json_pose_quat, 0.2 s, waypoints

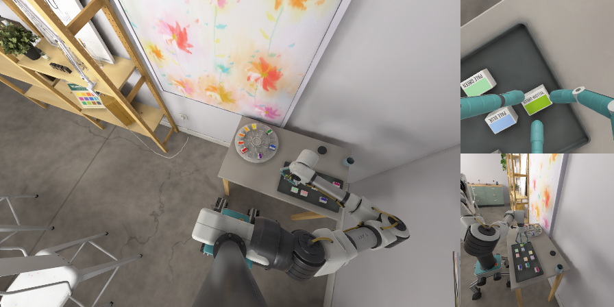R 402 -230 43, 0 0 -100, 89 46 0, 36, tips 0 -24 199, 21 12 199, -21 12 199. Base. Camera 35 8 1128, 34 12 -93, 31 -95 -1
{"arm": {"position": [0.402, -0.230, 0.043], "rotation": [0.000, 0.518, 0.856, -0.002], "gripper": 0.036, "thumb": [0.000, -0.024, 0.199], "index": [0.021, 0.012, 0.199], "middle": [-0.021, 0.012, 0.199]}, "base": [0.000, 0.000, 0.000]}

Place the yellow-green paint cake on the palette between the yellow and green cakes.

{"arm": {"position": [0.402, -0.229, 0.037], "middle": [-0.022, 0.012, 0.199]}}
